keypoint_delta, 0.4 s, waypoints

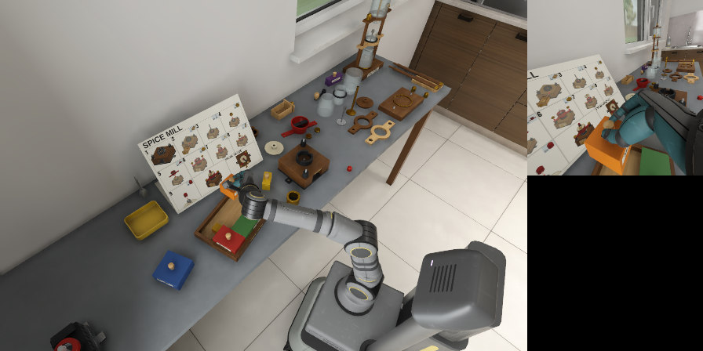R -112 815 623, -67 62 40, 51 0 86, 7, tips 13 25 104, 13 51 105, 6 38 54. Base. Camera 1856, -1 79 62, 100 1 0

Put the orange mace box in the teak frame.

R501499501503501505496501494t500507498i501493498m500500500 B504512520
